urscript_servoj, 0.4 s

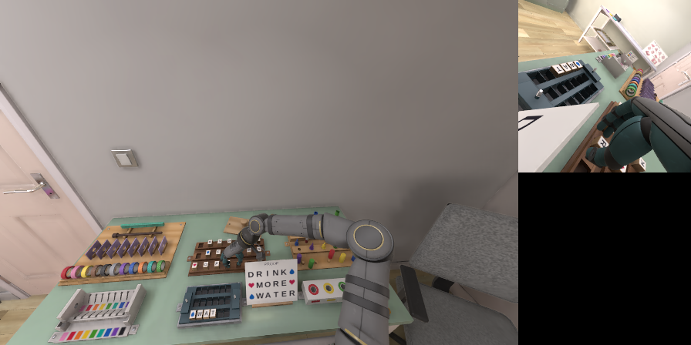R joints 41 61 75 110 -34 40 -53, 410 215 76, 0 0 -100, -6 100 0, 26, tips 13 20 105, 18 59 106, 3 58 106. Torso joints 510. Base. Camera 29 151 724, 84 -8 -53, -9 -100 0
servoj([0.7176, 1.0576, 1.3021, 1.9220, -0.5984, 0.6915, -0.9211])
rq_move(172)
set_thumb([0.013, 0.020, 0.105])
set_index([0.018, 0.059, 0.106])
set_middle([0.003, 0.058, 0.106])
set_torso([0.510])
set_base([0.000, 0.000, 0.0000])

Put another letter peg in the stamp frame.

servoj([0.6400, 0.6805, 0.9844, 1.9967, -0.5101, 0.2396, -0.3095])
set_thumb([0.012, 0.020, 0.105])
set_base([0.000, 0.000, 0.0002])
